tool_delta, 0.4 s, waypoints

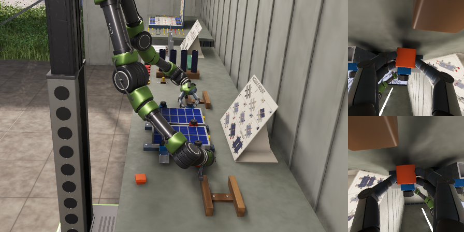R 139 794 1344, -3 57 82, -100 0 -4, 34, tips 0 -25 144, 12 26 146, -12 26 146. L 117 793 1901, 3 58 -82, 100 0 4, 34, tips 0 25 144, 12 -26 146, -12 -26 146. Base. Camera 845, 2 41 91, 100 -5 0

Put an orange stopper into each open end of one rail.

R495500507500500500485t500522492i500481494m500479493 L495500507500500500485t500478493i500521493m500521493 B500500500
